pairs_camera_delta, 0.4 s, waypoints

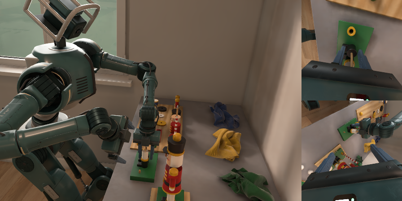R -82 146 933, 29 43 85, 21 -90 38, 110. L -21 241 1204, -5 91 41, 99 11 -11, 39. Base. Camera 1501, 5 -91 -41

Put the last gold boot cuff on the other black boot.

R: position x=+0 y=+0 z=+0 rotation rx=-0.7 ry=-0.3 rz=+0.0 | L: position x=+1 y=-26 z=+32 rotation rx=+0.0 ry=-0.1 rz=+0.0 | base forward=+1 left=+0 turn_left=+0.0
